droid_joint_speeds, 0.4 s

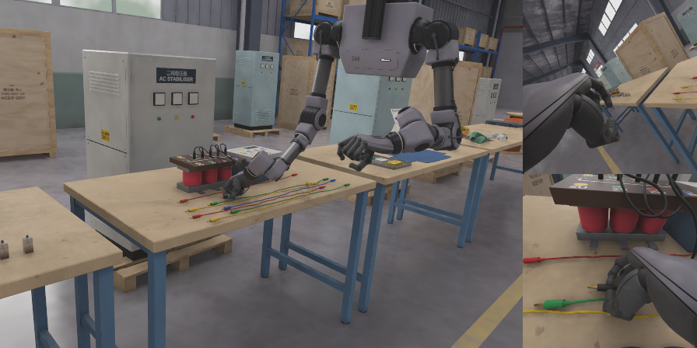R joints 3 1 52 -47 -57 154, 413 -395 5, 48 -12 -87, -43 -90 -12, 0, tips 14 34 108, 21 54 109, 5 44 69, -11 41 61, -27 38 55. L joints -3 13 113 63 -51 -45, 510 172 283, 42 -43 -80, -61 52 -60, 10, tips 16 -29 108, 22 -63 109, 5 -44 74, -11 -40 66, -27 -38 59. Torso joints 710. Base. Camera 1579 744 552, -74 -62 -26, -65 76 7

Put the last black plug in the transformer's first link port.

[-0.03, 0.00, 0.09, 0.03, -0.05, -0.05, 1.00, -0.001, -0.007, 0.005, 0.000, 0.005, 0.007, 0.000, 0.000, -0.010, 0.000, 0.003, -0.006, 0.000, 0.003, -0.006, 0.00, 0.00, 0.00, 0.00, 0.00, 0.00, 0.90, 0.000, 0.000, 0.000, 0.000, 0.000, 0.000, 0.000, 0.000, 0.000, 0.000, 0.000, 0.000, 0.000, 0.000, 0.000, 0.000, 0.000, 0.000, 0.000]
